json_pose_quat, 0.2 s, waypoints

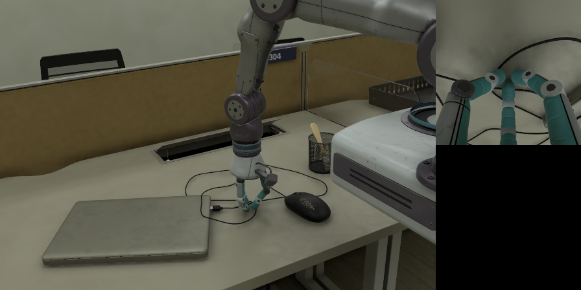R 400 163 15, 0 0 -100, 45 90 0, 8, tips 0 -11 123, 9 5 123, -9 5 123. Camera -323 547 500, 85 -37 -38, -43 -90 -6
{"arm": {"position": [0.400, 0.163, 0.015], "rotation": [0.002, 0.229, 0.973, 0.001], "gripper": 0.008, "thumb": [0.000, -0.011, 0.123], "index": [0.009, 0.005, 0.123], "middle": [-0.009, 0.005, 0.123]}}

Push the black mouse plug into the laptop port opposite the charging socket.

{"arm": {"position": [0.400, 0.163, 0.019], "rotation": [0.002, 0.233, 0.972, 0.000], "gripper": 0.015, "thumb": [0.000, -0.015, 0.123], "index": [0.012, 0.007, 0.123], "middle": [-0.013, 0.007, 0.123]}}
